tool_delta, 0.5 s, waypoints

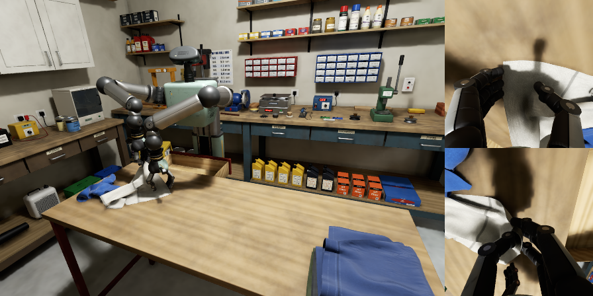R -456 519 1130, 0 100 0, 41 -1 91, 0, tips 0 -5 145, 23 -5 144, 0 10 149, -23 -5 144. L -331 581 988, 0 100 1, -88 0 -47, 52, tips 0 36 145, 23 -34 146, 0 -34 146, -23 -34 147. Base. Camera 1463, -2 37 93, 100 5 0

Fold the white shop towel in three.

R500500500t500512494i500500500m500487495r500500500 L500504521500500502501t500500500i500500500m500499500r500500500 B500500500
